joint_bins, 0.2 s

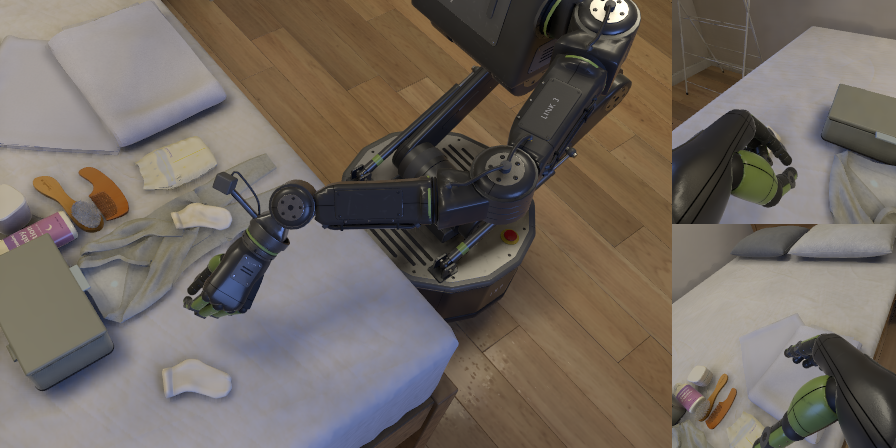R joints 84 68 -63 136 50 -102 148, 468 -286 297, 68 32 -66, 30 -94 -15, 96, tips 15 -12 123, 21 106 124, 4 106 125, -13 107 122, -28 104 102. L joints 77 22 -89 60 -144 47 -64, 740 128 85, 42 -46 -78, -74 -67 -1, 0, tips 16 -38 122, 16 -56 123, 7 -44 72, -10 -40 64, -21 -39 58. Torso joints 209. Camera 912 620 1015, -38 -42 -82, -80 59 7

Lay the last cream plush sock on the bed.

128 128 128 128 128 128 128 255 128 128 128 128 128 128 128 128 128 128 128 128 128 128 128 126 123 129 96 136 114 118 35 127 134 129 127 122 129 128 128 129 128 128 129 129 128 129 128
